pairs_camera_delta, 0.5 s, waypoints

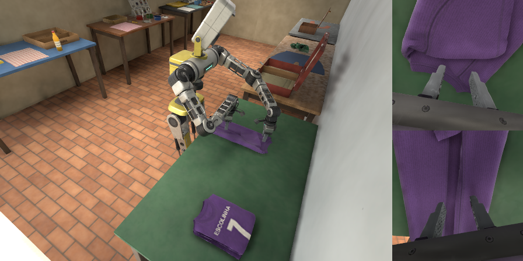R 209 -33 1392, -6 74 67, -21 64 -74, 43. L 443 45 1335, -6 74 67, 21 -65 73, 43. Base. Camera 1752, 5 -74 -67

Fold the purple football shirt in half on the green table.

R: position x=+81 y=+63 z=-80 rotation rx=+2.1 ry=-24.8 rz=-22.0 | L: position x=+21 y=-24 z=+16 rotation rx=+1.9 ry=-24.8 rz=-22.2
